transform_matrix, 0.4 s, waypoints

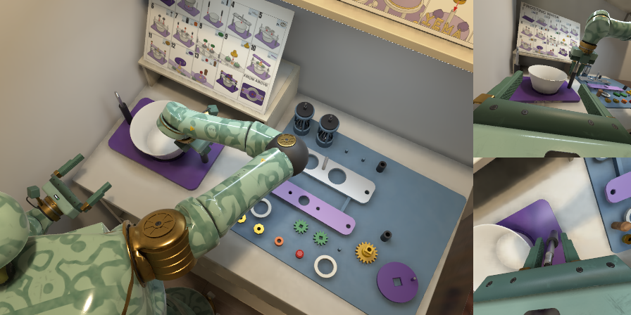R 403 -364 934, 12 -22 -97, -87 -49 0, 34. L 391 -64 979, 48 -88 4, -88 -48 -1, 110. Base. Camera -190 -333 2025, 43 -9 -90, -29 -96 -4
right matrix: 0.479 -0.869 0.125 0.403 -0.839 -0.495 -0.225 -0.364 0.257 0.003 -0.966 0.934; gripper: 0.034
left matrix: -0.027 -0.877 0.480 0.391 0.033 -0.480 -0.876 -0.064 0.999 -0.008 0.042 0.979; gripper: 0.110
base: 0.000 0.000 0.000

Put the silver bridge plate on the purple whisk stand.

right matrix: 0.536 -0.834 0.133 0.403 -0.807 -0.552 -0.210 -0.364 0.248 0.005 -0.969 0.967
left matrix: -0.027 -0.877 0.480 0.391 0.033 -0.480 -0.877 -0.064 0.999 -0.008 0.042 0.979
